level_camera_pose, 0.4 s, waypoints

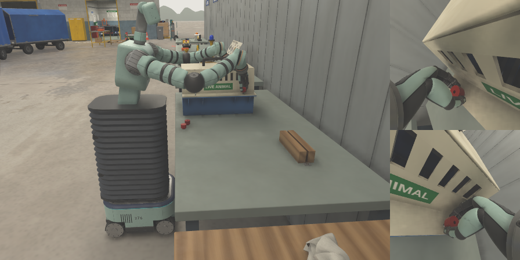R 255 353 1482, 3 100 -2, 53 0 85, 21, tips 13 20 104, 18 53 105, 3 54 106. L 235 353 1812, -3 100 2, -96 -3 28, 21, tips 13 -22 104, 18 -55 105, 4 -56 106. Base. Camera 507, -1 37 93, 100 2 0
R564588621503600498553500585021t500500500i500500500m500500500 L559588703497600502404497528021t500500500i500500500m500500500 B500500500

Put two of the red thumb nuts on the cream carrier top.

R564589621504600498553500585006t501514496i499492497m501495498 L559590703497600502404497528006t501488496i499508498m500507497
